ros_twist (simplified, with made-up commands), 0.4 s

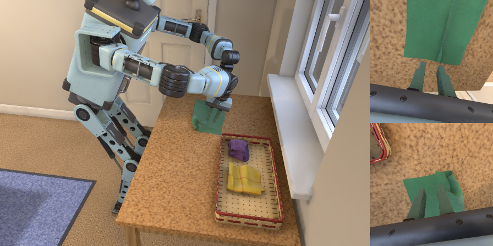R 501 -160 825, -25 -1 -97, -97 0 25, 23. L 508 106 826, -25 0 -97, -97 0 25, 23. Base. Camera 527 -1273 1561, -11 82 -57, 99 15 2

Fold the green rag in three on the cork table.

right_twist: {linear: {x: 0.094, y: -0.004, z: 0.048}, angular: {x: 0.00, y: -0.57, z: -0.05}}
right_gripper: {position: 0.034}
left_twist: {linear: {x: 0.093, y: 0.006, z: 0.049}, angular: {x: -0.01, y: -0.58, z: -0.04}}
left_gripper: {position: 0.034}
cmd_vel: {linear: {x: 0.000, y: 0.000}, angular: {z: 0.000}}
